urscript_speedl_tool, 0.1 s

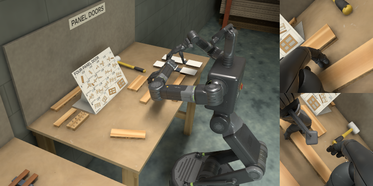R 274 949 1789, 0 100 0, -99 0 11, 96, tips 15 -12 123, 21 106 124, 4 106 125, -13 107 122, -28 104 102. L 130 1082 1685, 0 100 0, 90 0 -44, 66, tips 15 -6 124, 24 -87 126, 6 -87 125, -10 -41 66, -21 -39 60. Base. Camera 1100, 1 57 82, 100 -1 0

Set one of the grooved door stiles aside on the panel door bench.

speedl(in_tool([0.000, 0.000, 0.000, 0.00, 0.00, 0.00]), a=5) # right
rq_move(0) # right
set_thumb([0.000, 0.000, 0.000]) # right
set_index([0.000, 0.000, 0.000]) # right
set_middle([0.000, 0.000, 0.000]) # right
set_ring([0.000, 0.000, 0.000]) # right
set_little([0.000, 0.000, 0.000]) # right
speedl(in_tool([-0.003, 0.007, 0.018, 0.00, 0.00, 0.00]), a=5) # left
rq_move(80) # left
set_thumb([0.000, 0.000, 0.000]) # left
set_index([0.000, 0.000, 0.000]) # left
set_middle([0.000, 0.000, 0.000]) # left
set_ring([0.000, 0.000, 0.000]) # left
set_little([0.000, 0.000, 0.000]) # left
set_base([0.000, 0.000, 0.00])
